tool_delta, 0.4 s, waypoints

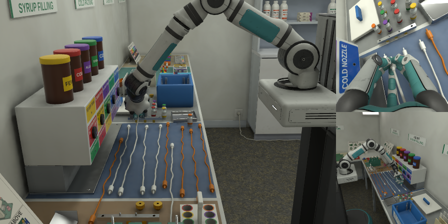R -141 486 1395, -7 71 71, 16 71 -69, 9, tips 0 -9 145, 11 -3 145, 9 11 146, -8 11 146, -11 -3 146. Base. Camera 1375, -1 33 94, 100 2 0

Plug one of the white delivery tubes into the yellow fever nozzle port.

R503507450464459477512t500523483i469510474m478472472r520472473l533511471 B500500500
